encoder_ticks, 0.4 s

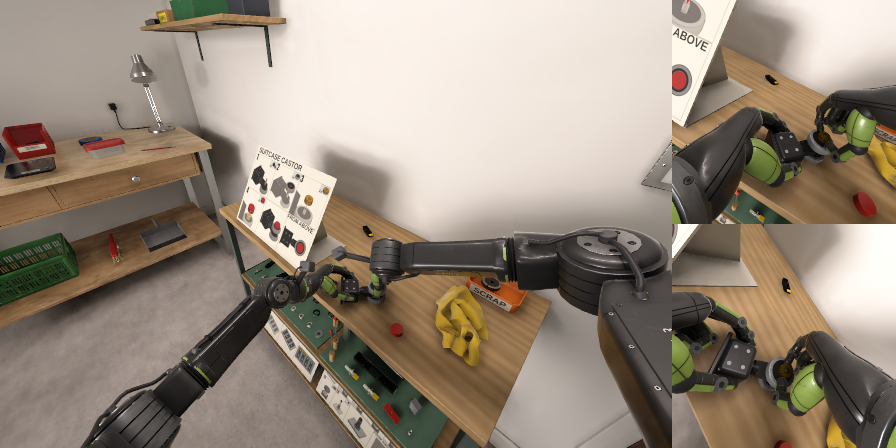R joints 92 26 -113 87 -127 65 -86, 588 -129 41, 0 0 -100, 96 -29 0, 11, tips 17 28 106, 18 65 107, 7 43 66, -10 41 58, -21 40 53. L joints 41 13 -43 69 67 -35 30, 595 -56 29, -7 -82 -56, -99 11 -3, 45, tips 20 -17 124, 25 -78 125, 8 -77 125, -10 -43 56, -22 -41 51. Torso joints 386. Base. Camera 109 -3 574, 83 -2 -56, -3 -100 0
3090,2340,765,3040,599,2791,1072,11,17,28,106,18,65,107,7,43,66,-10,41,58,-21,40,53,2512,2195,1554,2838,2811,1646,2393,45,20,-17,124,25,-78,125,8,-77,125,-10,-43,56,-22,-41,51,386,0,0,2048

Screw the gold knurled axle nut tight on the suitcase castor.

3139,2413,685,3041,717,2462,647,0,20,53,93,23,43,94,7,43,69,-9,40,61,-20,40,55,2509,2191,1549,2820,2816,1639,2384,30,22,-70,99,21,-47,116,5,-49,114,-10,-43,56,-21,-41,51,386,0,0,2048
